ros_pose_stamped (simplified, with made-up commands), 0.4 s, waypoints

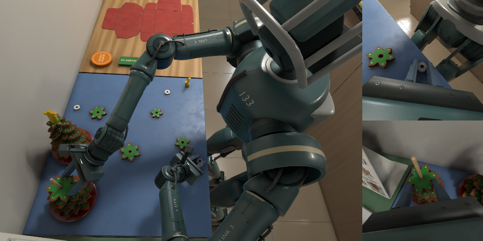R 600 203 128, 63 39 -68, 53 -85 1, 51. L 190 68 18, -57 -56 -60, -69 72 -1, 23. Base. Camera 308 422 829, -5 -55 -84, -100 -1 6
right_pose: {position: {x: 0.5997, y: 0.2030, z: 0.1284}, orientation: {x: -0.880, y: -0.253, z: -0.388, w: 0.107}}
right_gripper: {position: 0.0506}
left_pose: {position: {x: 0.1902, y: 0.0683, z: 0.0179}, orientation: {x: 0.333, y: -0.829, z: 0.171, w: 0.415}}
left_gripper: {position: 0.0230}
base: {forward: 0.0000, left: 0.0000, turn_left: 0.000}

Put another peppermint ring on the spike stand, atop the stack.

right_pose: {position: {x: 0.5997, y: 0.2030, z: 0.1200}, orientation: {x: -0.880, y: -0.253, z: -0.387, w: 0.105}}
right_gripper: {position: 0.0409}
left_pose: {position: {x: 0.1902, y: 0.0683, z: 0.0169}, orientation: {x: 0.333, y: -0.829, z: 0.171, w: 0.415}}
left_gripper: {position: 0.0149}
base: {forward: -0.0002, left: -0.0001, turn_left: 0.000}
